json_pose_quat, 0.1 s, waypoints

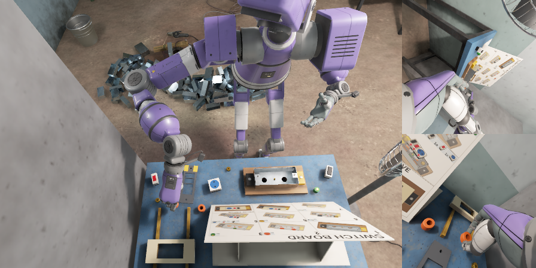R 543 -375 912, 14 -19 -97, 98 -15 16, 9, tips 15 31 124, 15 66 125, 6 45 63, -11 42 56. L 214 158 952, 34 -63 70, -69 34 64, 96, tips 15 12 123, 21 -106 124, 4 -106 125, -13 -107 122. Base. Camera 758 -184 1732, -51 -10 -86, -1 99 -12
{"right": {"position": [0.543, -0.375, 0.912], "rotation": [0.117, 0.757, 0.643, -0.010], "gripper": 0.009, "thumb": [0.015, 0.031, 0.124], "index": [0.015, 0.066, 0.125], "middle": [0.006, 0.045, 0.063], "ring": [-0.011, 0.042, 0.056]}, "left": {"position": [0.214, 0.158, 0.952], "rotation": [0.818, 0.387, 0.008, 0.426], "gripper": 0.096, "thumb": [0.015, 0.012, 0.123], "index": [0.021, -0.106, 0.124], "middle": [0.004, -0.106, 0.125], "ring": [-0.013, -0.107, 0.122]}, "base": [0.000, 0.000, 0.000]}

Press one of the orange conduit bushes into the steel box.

{"right": {"position": [0.522, -0.301, 0.938], "rotation": [0.269, 0.651, 0.706, 0.079], "gripper": 0.000, "thumb": [0.017, 0.049, 0.117], "index": [0.018, 0.047, 0.119]}, "left": {"rotation": [0.820, 0.385, 0.005, 0.424]}}
